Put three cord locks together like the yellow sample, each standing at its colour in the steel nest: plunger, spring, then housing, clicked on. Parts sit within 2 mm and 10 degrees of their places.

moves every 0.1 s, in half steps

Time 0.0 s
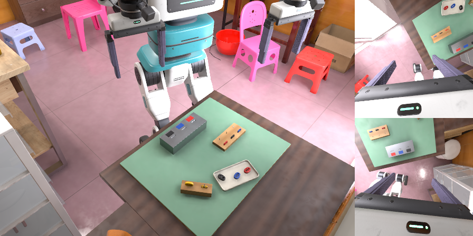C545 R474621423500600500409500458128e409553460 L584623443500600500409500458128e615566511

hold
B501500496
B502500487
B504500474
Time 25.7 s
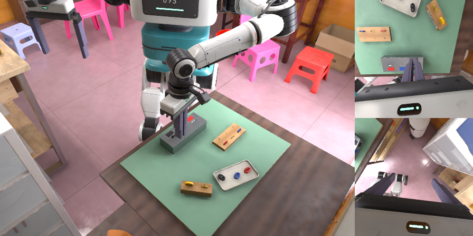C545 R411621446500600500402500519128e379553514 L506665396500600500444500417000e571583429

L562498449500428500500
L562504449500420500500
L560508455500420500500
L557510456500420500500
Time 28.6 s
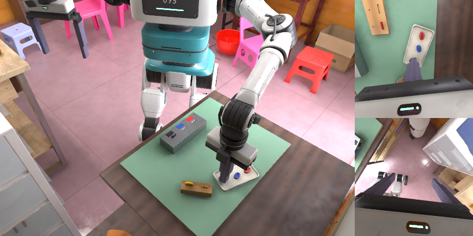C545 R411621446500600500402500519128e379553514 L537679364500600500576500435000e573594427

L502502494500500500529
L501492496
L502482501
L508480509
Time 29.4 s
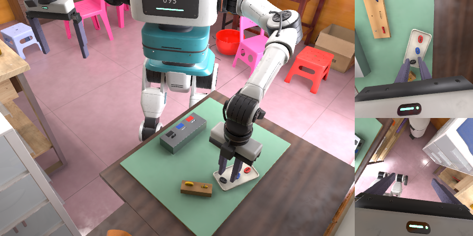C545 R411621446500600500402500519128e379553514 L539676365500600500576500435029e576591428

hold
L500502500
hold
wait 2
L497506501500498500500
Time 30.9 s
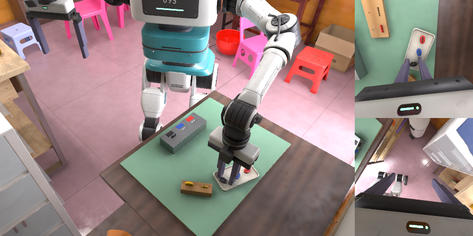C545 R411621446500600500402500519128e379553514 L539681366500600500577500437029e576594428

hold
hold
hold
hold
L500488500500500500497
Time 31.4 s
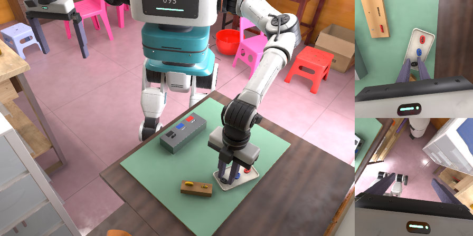C545 R411621446500600500402500519128e379553514 L539681366500600500577500437024e576594428

L499474502500504500500
L488458511500522500500
L474448521500544500500
L461452533500564500500
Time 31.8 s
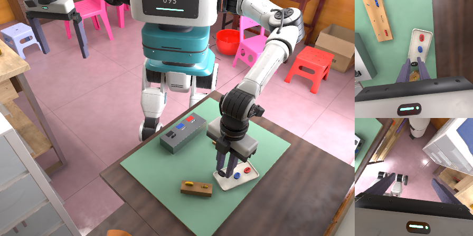C545 R411621446500600500402500519128e379553514 L536672368500600500565500424024e577589429

L452466543500576500500e502472505
L451478544500578500500
L450484542500578500500
L452488543502578501500
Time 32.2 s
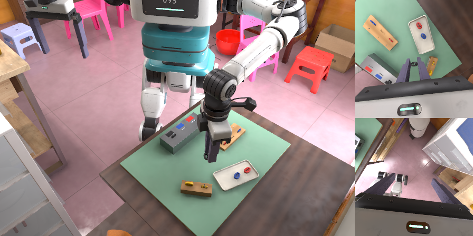C545 R411621446500600500402500519128e379553514 L525667378500600499512499401024e578584430

L452492543503580499500
L446494545500580500500
L444498546500576500500
L449510544502566501500e478496497
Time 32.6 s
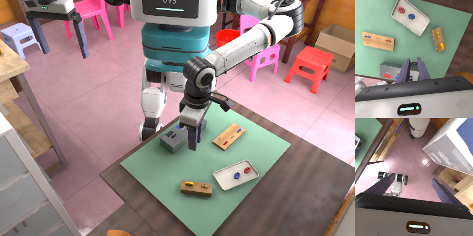C545 R411621446500600500402500519128e379553514 L514665388500600499453499412024e575584429

L455520539502554501500e479504495
L473522523500534500500
L490522509500514500500
L499516502
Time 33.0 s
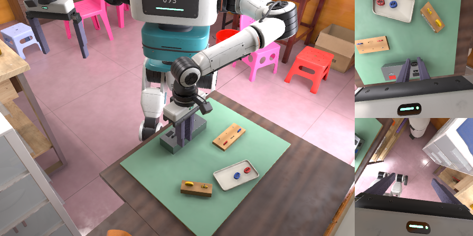C545 R411621446500600500402500519128e379553514 L507670393500600500430500428024e571585428

L500510500
L500506500500500500500
L500504500
hold
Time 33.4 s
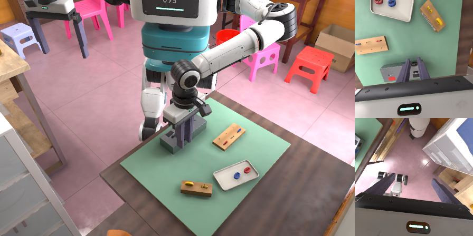C545 R411621446500600500402500519128e379553514 L507671393500600500430500429024e571586428

hold
hold
L500506500
L500512500
L500514500
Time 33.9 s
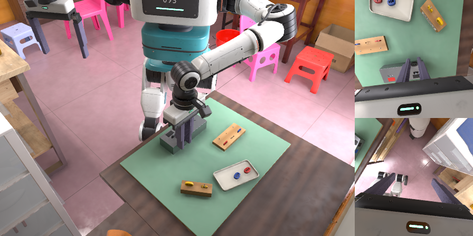C545 R411621446500600500402500519128e379553514 L507673393500600500430500429024e571587428

L498512499
L497514501
L497512503
L496510505
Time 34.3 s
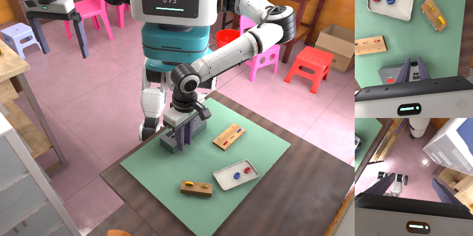C545 R411621446500600500402500519128e379553514 L507675393500600500430500428024e571588428

L494510504
L494508504
L494506506
hold
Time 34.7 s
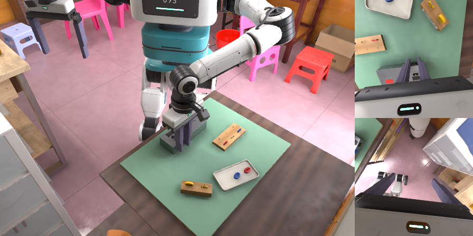C545 R411621446500600500402500519128e379553514 L506676394501600499430500428024e570588428

L494504506
hold
L496502507
L499500502
L503496499
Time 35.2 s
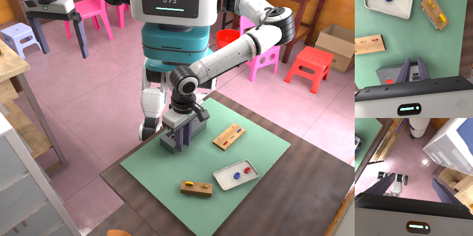C545 R411621446500600500402500519128e379553514 L506676394500600500430500428024e570589428

L505488498
L503476497
L499458502
L494448506
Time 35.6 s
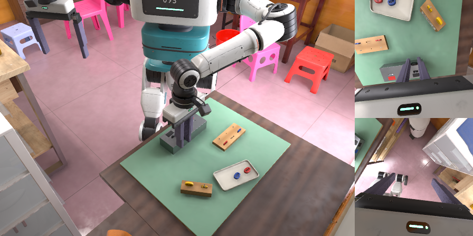C545 R411621446500600500402500519128e379553514 L507669394500600499430500428024e571586428

L481458519
L471478528
L472496526
L478506520
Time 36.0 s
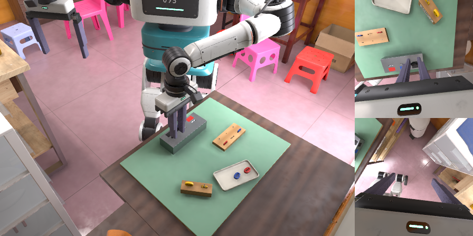C545 R411621446500600500402500519128e379553514 L501666399500600500430500429024e569583428

L488510511
L497508503
L500506500
L500504500
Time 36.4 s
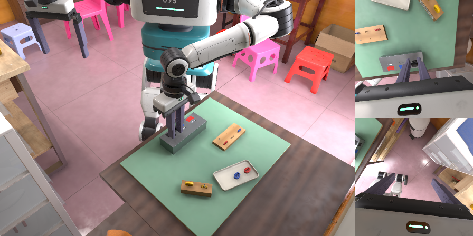C545 R411621446500600500402500519128e379553514 L500667400500600500430500428024e568584428

hold
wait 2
L500502500
L500504500
L500510500
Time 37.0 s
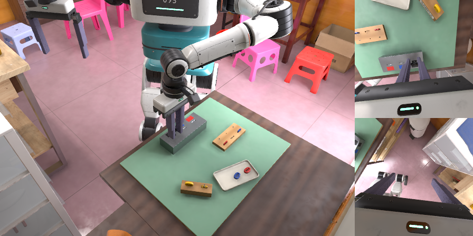C545 R411621446500600500402500519128e379553514 L500668400500600500430500429024e568584428

L500514500e498502499
L500516500e498504499
L500516500e498504499
L500514500
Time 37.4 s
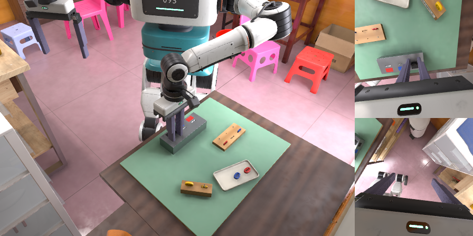C545 R411621446500600500402500519128e379553514 L500671400500600500430500428024e567585428

L498508499
hold
L500502500
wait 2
L500502500500500500510
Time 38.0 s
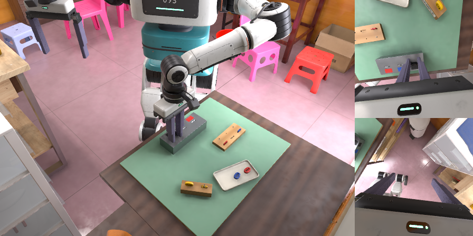C545 R411621446500600500402500519128e379553514 L500672400500600500430500429024e567585428

L500502500500500500504
hold
hold
hold
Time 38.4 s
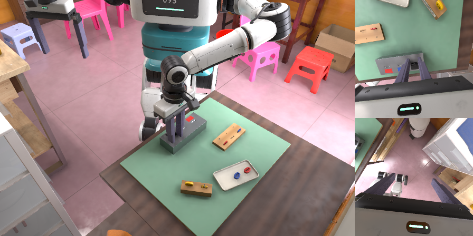C545 R411621446500600500402500519128e379553514 L500672400500600500430500428028e567586428

hold
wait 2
L500472500
L499450502
L494462506
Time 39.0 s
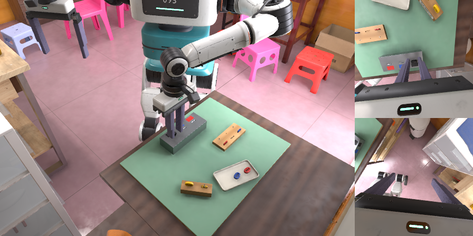C545 R411621446500600500402500519128e379553514 L500667400500600500430500429028e568583428

L490490509
L494500506
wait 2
L500500500500500500481
hold
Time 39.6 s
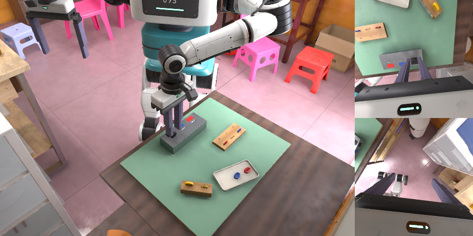C545 R411621446500600500402500519128e379553514 L499665401500600500430500429028e567582428

hold
hold
hold
hold
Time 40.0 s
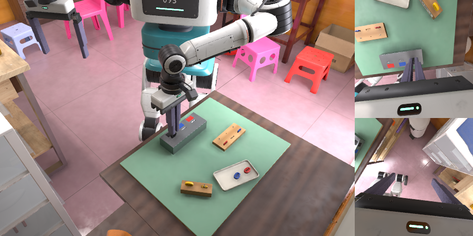C545 R411621446500600500402500519128e379553514 L499665401500600500430500429007e567582428

L500516500
L499542502
L499546502
L501534503
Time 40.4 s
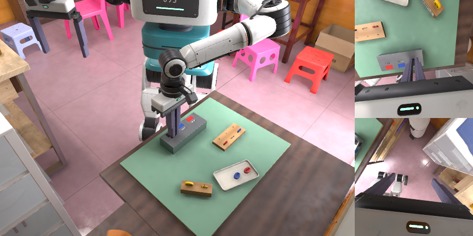C545 R411621447500600500402500519128e379553514 L499669401500600499430499428008e567584428

L502524501
L502510501
L502494501
L500478500
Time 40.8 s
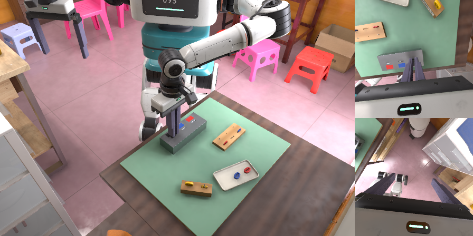C545 R411621446500600500402500519128e379553514 L499668401500600500430500429007e567584428

L500474500
L500484500
hold
hold
hold
